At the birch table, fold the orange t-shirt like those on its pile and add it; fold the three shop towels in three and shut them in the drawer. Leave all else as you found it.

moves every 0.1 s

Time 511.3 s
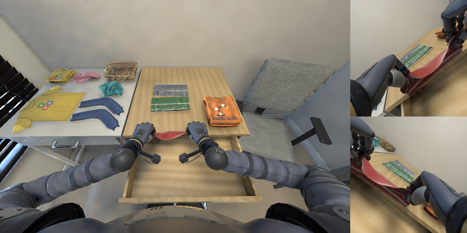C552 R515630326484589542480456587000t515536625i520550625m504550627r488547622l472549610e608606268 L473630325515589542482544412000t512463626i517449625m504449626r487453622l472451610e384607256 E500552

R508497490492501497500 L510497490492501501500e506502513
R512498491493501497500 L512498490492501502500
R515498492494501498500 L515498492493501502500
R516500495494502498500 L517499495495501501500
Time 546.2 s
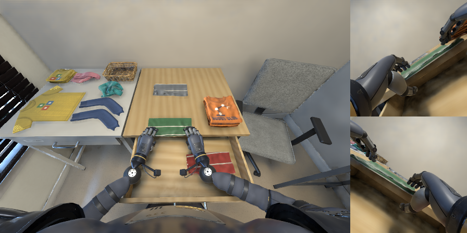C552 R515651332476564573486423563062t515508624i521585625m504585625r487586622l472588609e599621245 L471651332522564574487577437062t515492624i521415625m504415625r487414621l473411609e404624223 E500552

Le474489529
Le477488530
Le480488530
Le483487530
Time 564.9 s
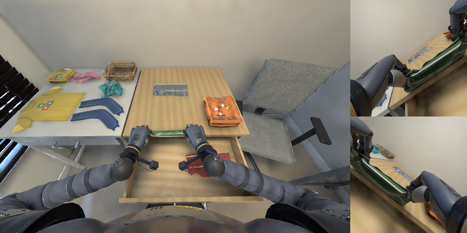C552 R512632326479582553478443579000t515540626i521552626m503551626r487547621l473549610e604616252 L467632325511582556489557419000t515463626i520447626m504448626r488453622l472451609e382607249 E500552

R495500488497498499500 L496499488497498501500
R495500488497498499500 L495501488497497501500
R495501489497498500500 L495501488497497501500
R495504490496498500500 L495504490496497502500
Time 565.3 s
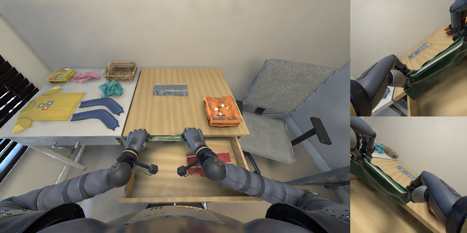C552 R510632320478585549475447581000t515540626i521552626m503551626r487547621l473549610e603617252 L465632320508585552491553416000t515463626i520447626m504448626r488453622l472451609e382607246 E500552

R495506491496498500500 L495507491496497502500
R496509495496498499500 L496509495496497501500
R496511498495499499500 L496511498496497501500e501501503
R497512502495499499500 L496512501495498501500e501500505
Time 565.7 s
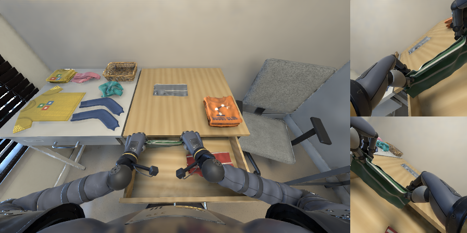C552 R508636317478588542472453584000t515540626i521553626m503551626r487547621l473549610e602618252 L463636317504588547494547412000t515463626i520447626m504448626r488453622l472451609e382607246 E500552

R498512504495499499500 L497512504495499501500
R498512504495499498500m501494497 L499512505495499500500
R499511505495499498500e499498510 L499512505494499500500
R500511506494500498500e499497511 L500511506494499501500
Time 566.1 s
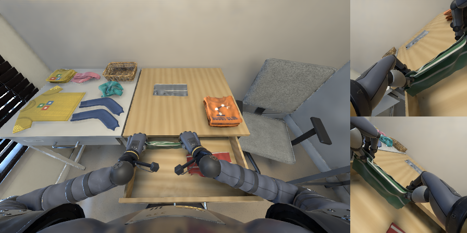C552 R507642319479591535470460587000t515540626i521553626m503551626r487547621l473549610e601617256 L462642318503592539495539408000t515463626i520447626m504448626r488453622l472451609e383608248 E500552

R500512506494500498500e498498510 L500511507494499501500
R500509506495500498500 L500509506495499500500
R500506504497500499500 L500506504497499500500
L500502502
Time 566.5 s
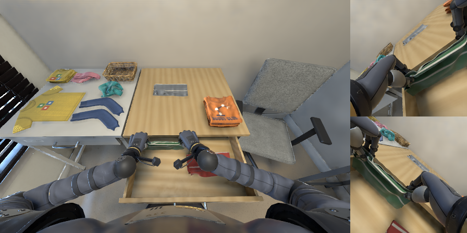C552 R507646321481594528469467589000t515540626i521553626m503551626r487547621l473549610e600617259 L462646320502595533496533406000t515463626i520447626m504448626r488453622l472451609e385609250 E500552

hold
R500500500
hold
hold
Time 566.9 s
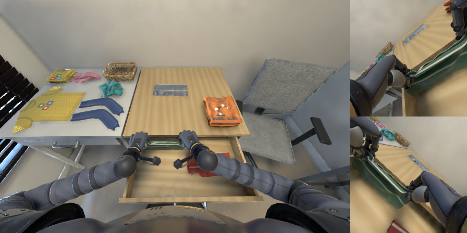C552 R507646321481594528469467589000t515540626i521553626m503551626r487547621l473549610e600617259 L462646321502595533496533406000t515463626i520447626m504448626r488453622l472451609e385609250 E500552

hold
hold
hold
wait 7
R501502502499500500500 L499502502499500500500
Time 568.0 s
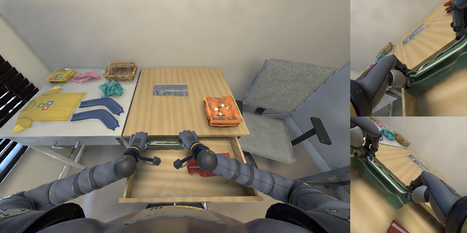C552 R507646321481594528469467589000t515540626i521553626m503551626r487547621l473549610e600617259 L462646321502595532496532405000t515463626i520447626m504448626r488453622l472451609e385609250 E500552

R501504504498500499500 L499504504498500500500
R501506505497500499500 L500506506498500500500
R501508506497500499500 L500508506497500500500
R500510505498500499500 L500510504497500501500
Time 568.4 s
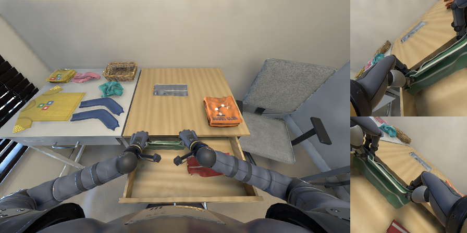C552 R507650324483595524469471591000t515540626i521553626m503551626r487547621l473549610e599617261 L462650323501596528496528404000t515463626i520447626m504448626r488453622l472451609e386610252 E500552

R500510502498500500500 L500511502
R501511499 L500511499499500500500
R501511498 L500511497
R500511496 L500510496
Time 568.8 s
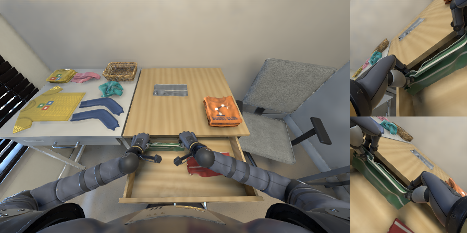C552 R507655323482596523469473591000t515540626i521553626m503551626r487547621l473549610e599618260 L462655323501596527496527404000t515463626i520447626m504448626r488453622l472451609e387611251 E500552

R500510494 L500510495
R501509493 L500509493
R501509492 L500508492
R500508491501500500500 L499508492501500500500
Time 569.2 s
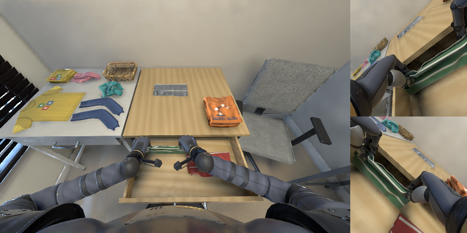C552 R507659320482596523469473591000t515540626i521553626m503551626r487547621l473549610e599619256 L462659320501596527496527404000t515463626i520447626m504448626r488453622l472451609e387612248 E500552

R500507491502500500500 L499508491502500500500e498499494
R501507490502500500500 L500507490503500500500
R501506490502500501500 L500506489
R500506489502500501500 L500506489502500500500
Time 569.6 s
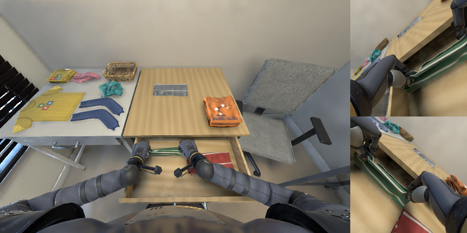C552 R507662316482595526469469590000t515540626i521553626m503551626r487547621l473549610e599620252 L462662315502595531496531405000t515463626i520447626m504448626r488453622l472451609e386612245 E500552

R501506490502500500500e502501491 L500506490502500500500
R501506490503500501500e502501491 L500506490502500500500
R500506490503500501500e501501488 L500506490503500500500
R500507489503501501500e500501487 L500506490503500500500
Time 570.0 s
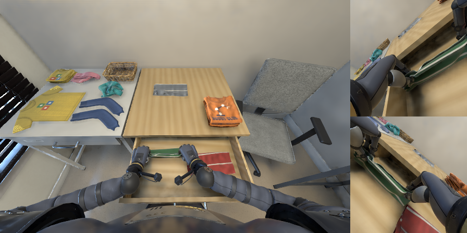C552 R507664311481593530470465589000t515540626i521553626m503551626r487547621l473549610e600620247 L462664311502594535496535406000t515463626i520447626m504448626r488453622l472451609e386612241 E500552

R500506490503500501500e500501488 L500507489503500500500
R501506490502500501500e501502488 L499507489503500500500
R501506490502500501500e501501488 L500506490503500500500
R500507490503500501500e500501488 L500506490503500500500
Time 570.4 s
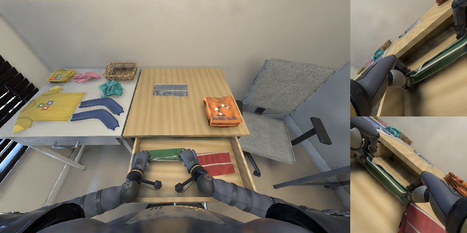C552 R507667307479592534470461587000t515540626i521553626m503551626r487547621l473549610e600621241 L462667306502592539496539408000t515463626i520447626m504448626r488453622l472451609e386613237 E500552

R501507490503500501500 L500507490503500500500
R500507490503500501500 L500507490503500500500
R500507490 L500507490502500500500
R501507490502500501500 L500507491502500500500
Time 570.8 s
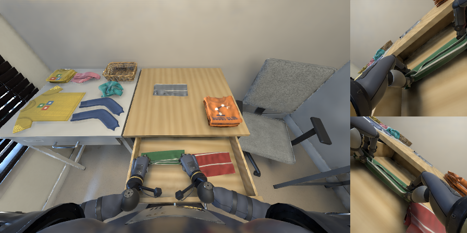C552 R507670303478590537471458586000t515540626i521553626m503551626r487547621l473549610e599621236 L462670302502591542496542410000t515463626i520447626m504448626r488453622l472451609e387613233 E500552

R501507491502500501500 L500508491503500500500
R501507491502500500500 L500508490503500500500
R500507491503500500500 L500507491502500500500
R500506492502500501500 L500506493501500500500
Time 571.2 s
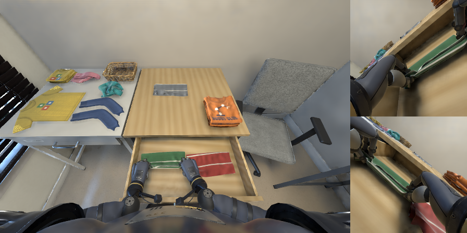C552 R507673299477589541471454584000t515540626i521553626m503551626r487547621l473549610e599621231 L462673298502589546496546411000t515463626i520447626m504448626r488453622l472451609e388613230 E500552

R500504494501500501500 L500504495501500500500
L500502497501500500500
R500501500
hold
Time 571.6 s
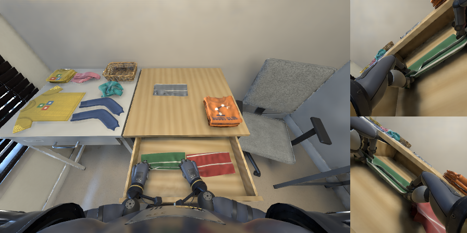C552 R507674298477588541472453584000t515540626i521553626m503551626r487547621l473549610e599621230 L462674297502588547496547412000t515463626i520447626m504448626r488453622l472451609e388614229 E500552

hold
R500499501t503524490i499485494r500501500 Lt503474490i499515494m500509496
R499499502t502514494i500493497m501501498r499507501l499505501 L500499500t502484494i500506497m500501498r499493501l498494501
R498499502t500494499i500510500m501512500r499517502l497520501 L500498501499500500500t501504498i501490500m500488500r499484501l498485502
R499498501499500499500t500480499i499519500m500522500r500526501l499523500 L500498501498500500500t501518499i502481500m501475501r499475500l500476500
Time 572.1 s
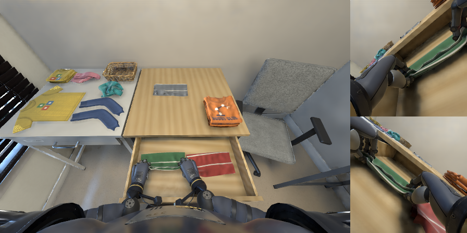C552 R507674299477588541472454584004t515539624i522557626m504558625r486558623l471561611e598622230 L462674297502589546496546411006t515462624i520442626m503441626r487442623l470441611e388614229 E500552

R499498500497500499500t500476499i499521499m500520500r500518500l501521499 L500499501497500500500t500521499i501479499m501480499r501482500
R499499499496500499500t500483500r501508499 L500499500496500500500t500516500i500486499r501492499
R499500499496500498500r501505499l501506499 L501499499496500501500t500506500r501494499l501493499
R498500498496500498500t500499500i500501500 L501499499495500501500i500499500r500496499
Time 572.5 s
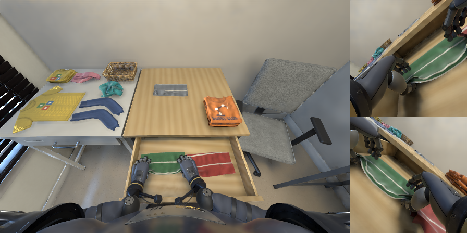C552 R507674298479591536471459587042t515518624i521575625m504575625r488573622l472577609e598622232 L462674297501592540496540409042t515482624i521425625m504425625r488426622l472424609e387613230 E500552

R498500498495500498500 L500500499494500500500l501497500
R499500498494500498500 L500500498494500500500
R499500498493500498500 L500500498494500500500
R498499497493500498500 L500500498493500500500
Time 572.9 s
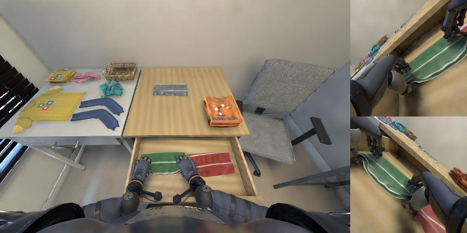C552 R506674297482595527470469590041t515518624i521575626m504575625r488575622l472578609e598622234 L462674296501595531496531405042t515482625i521425625m504425625r488425622l473422609e387613231 E500552

R498500497494500498500 L501500497493500500500
R499500497494500498500 L501500496493500501500
R499500496493500498500 L500500495493500501500e498499506
R499500494493500498500 L500500495494500500500e498498506
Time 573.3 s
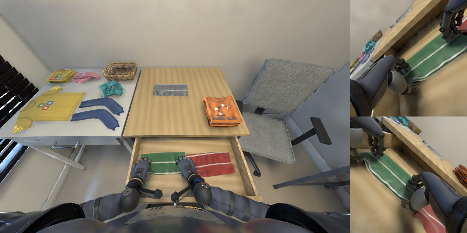C552 R505674295485597517469479593041t515518624i521575626m504575625r488575622l472578609e597623237 L462674294501598521496521402042t515482625i521425625m504425625r488425622l473422609e386612233 E500552

R499499493495500498500 L500500494494500500500
R500498493496500498500 L500499493495500500500
R500497494496500499500 L500497494497500500500
R500497496497500499500 L500496496498500500500
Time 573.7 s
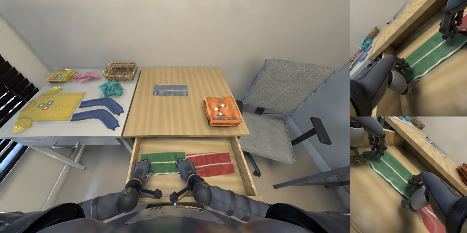C552 R505673292487599511468485594041t515518624i521575626m504575625r488575622l472578609e597623238 L462673291501599515496515401042t515482625i521425625m504425625r488425622l473422609e386612234 E500552

L500498498498500500500
hold
hold
R501493497t500496500i500504500m500504500r500504500l500504500e503498502 L501493497t500504500i500496500m500496500r500496500l500496500
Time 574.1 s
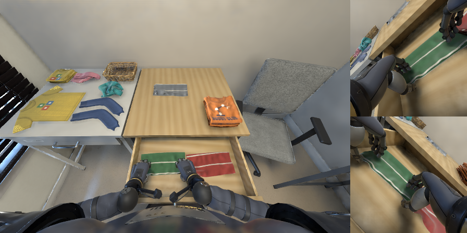C552 R505673291488599510468486594042t515518624i521575626m504575625r488575622l472578609e596623238 L462672290501599514496514401042t515482625i521425625m504424625r488424622l473422609e385611234 E500552

R502485495t500488500i500513500m500513500r500513500l500512500 L502485495501500500500t500512500i500488500m500488500r500487500l500488500
R506477499502501501500t500480500i500520500m500520500r500517501l501516498 L504477499502501500500t500520500i500480500m500480500r500480500l500484498
R509471505503503501500t500479500i500523499m500524500r500524500l501517495 L505471506502503499500t500522500i500477500m500476500r500476500l500483494
R510469511502503501500t500481499i500516499m500519500l500512495 L505469512502504499500t500519498i500484499m500481500l500486494
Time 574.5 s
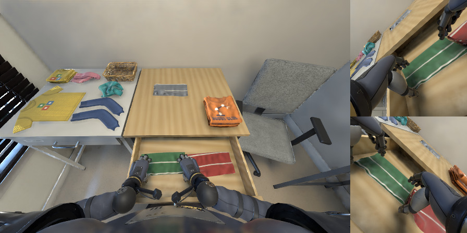C552 R508661292487598513471483594088t515496624i521599625m504599625r488599623l473597606e599621238 L464661291502599516493516402090t515505625i521400626m504400626r488400622l473404607e384610234 E500552

R508470515501502500500t500488498r500511499l499509496e505496513 L505470516502504499500i500492499e496496516
R507472519501502499500i500504499r500505499l499506497e502498518 L505472520501504499500i500497499r500496500
R506474523501502499500 L505473523500503499500r500497500l499496498
R506475525500502499500 L505475524500502499500
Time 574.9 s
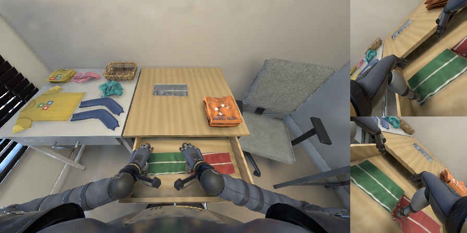C552 R511649301488598515474482595096t515488623i521605624m504606625r488606621l472604602e600620244 L467649300504598517488518402096t515512623i521395624m504394625r488393622l472397603e384610242 E500552

R505476526 L504477526500502499500
R505479528499502499500 L504479528498503499500
R504482530498502499500 L503481530497503499500
R504483532497501499500e495494530 L502483532497502499500
